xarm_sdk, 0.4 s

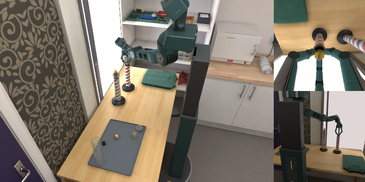R 500 -423 306, 0 -1 -100, 53 85 0, 27, tips 0 -21 152, 19 11 152, -19 11 152. Base. Camera -56 1059 1271, 23 -73 -64, -96 -29 -1
arm.set_servo_cartesian([500.4, -423.4, 306.3, -179.8, 0.2, 147.7])
arm.set_gripper_position(153)
arm.move_thumb(0.0, -21.0, 152.1)
arm.move_index(19.2, 11.1, 151.9)
arm.move_middle(-18.7, 10.8, 152.2)
base.move(0.0, 0.0, 0.0)

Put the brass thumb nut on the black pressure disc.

arm.set_servo_cartesian([500.1, -422.6, 305.0, -179.9, 0.1, 180.4])
arm.set_gripper_position(198)
arm.move_thumb(0.0, -25.7, 152.2)
arm.move_index(22.0, 12.8, 152.0)
arm.move_middle(-21.3, 12.3, 152.2)
base.move(0.1, 0.0, 0.0)
